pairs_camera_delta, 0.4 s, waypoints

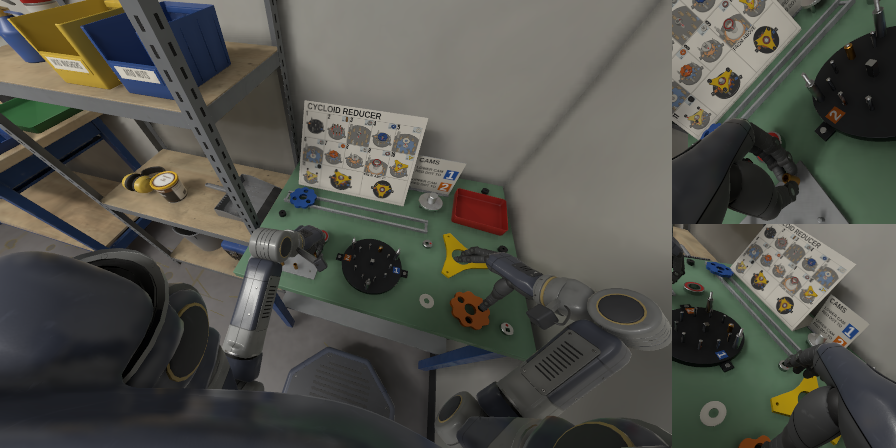R 327 137 538, -23 48 84, -23 -87 44, 96, tips 15 -12 123, 21 106 124, 4 106 125, -13 107 122, -28 104 102. L -65 90 685, -1 59 81, -50 70 -51, 5, tips 15 -36 123, 23 -55 125, 7 -56 125, -10 -40 63, -21 -39 57. Base. Head 16 54. Camera 643, 0 -59 -81

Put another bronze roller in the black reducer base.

R: position x=-1 y=+0 z=+0 rotation rx=-0.1 ry=+0.1 rz=+0.0 | L: position x=+41 y=-21 z=-32 rotation rx=+0.0 ry=+0.4 rz=-0.3 grip=-5 thumb thumb_x=+0 thumb_y=-7 thumb_z=-2 index index_x=+0 index_y=+3 index_z=-1 middle middle_x=-1 middle_y=+4 middle_z=-2 ring ring_x=+0 ring_y=+0 ring_z=-4 little little_x=+1 little_y=-1 little_z=-3 | base forward=+0 left=+0 turn_left=+0.0
